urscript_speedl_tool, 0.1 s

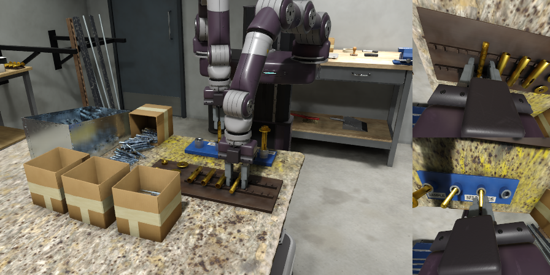R 37 400 1043, 0 100 -1, -99 0 10, 10. L 77 482 816, 0 100 0, -93 0 37, 32. Base. Camera 509, -1 39 92, 100 2 0

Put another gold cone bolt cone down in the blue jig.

speedl(in_tool([0.000, 0.000, 0.000, 0.00, 0.00, 0.00]), a=5) # right
rq_move(167) # right
speedl(in_tool([0.000, 0.000, 0.000, 0.00, 0.00, 0.00]), a=5) # left
rq_move(254) # left
set_base([0.000, 0.000, 0.00])
